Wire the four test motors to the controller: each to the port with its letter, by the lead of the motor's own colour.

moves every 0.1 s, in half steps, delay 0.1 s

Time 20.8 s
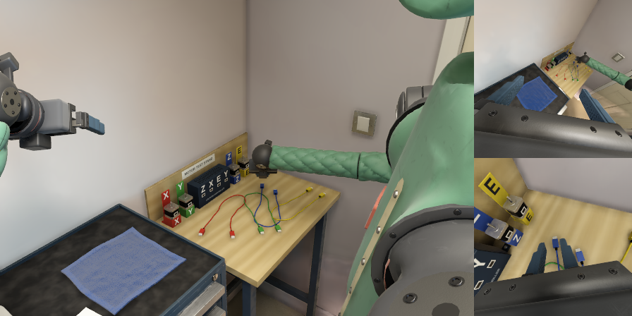C528 R524705596503574567600500495028e632645499 L422573410508557582599489498110e421623268

R501496497
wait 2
R502496499
R502496499
hold
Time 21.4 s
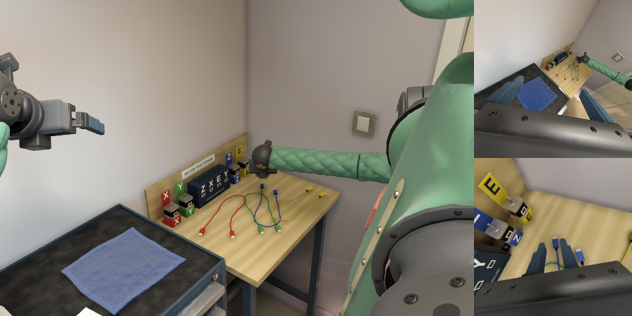C528 R523705596503574567600500495028e632645499 L422574410508557582599489498110e421624268

hold
R503504501
R503516505500502500500
R503532510500504500500
R501544515500504500500
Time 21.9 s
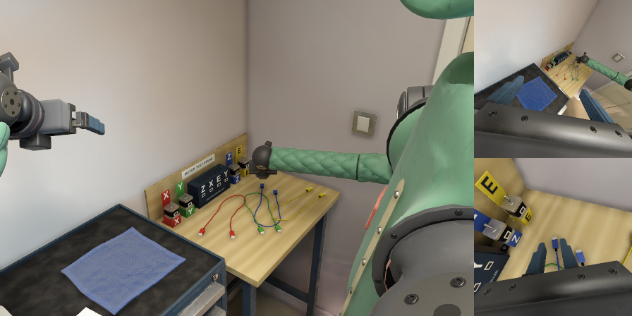C528 R524707597504574567600500495028e631646499 L422573410508557582599489498110e421623268

R503548514500504500500
R502542513
R504532507500502500500e468516498
R504522503e473512500
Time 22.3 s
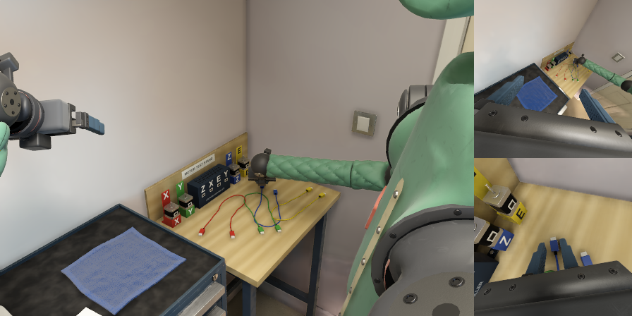C528 R524718601505574567600500492028e626651497 L422574410508557582599489498110e421623268

R502510499e479510499
R501506497e481510498
Re482506500
hold
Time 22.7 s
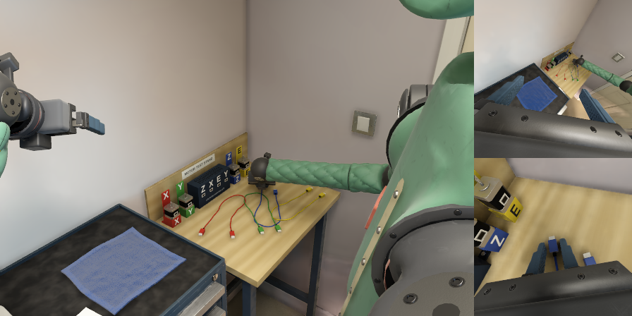C528 R524722602506574567600500492028e624652496 L422573410508557582599489498110e421623268

hold
R503496496503502501472
hold
R501496497500500500500
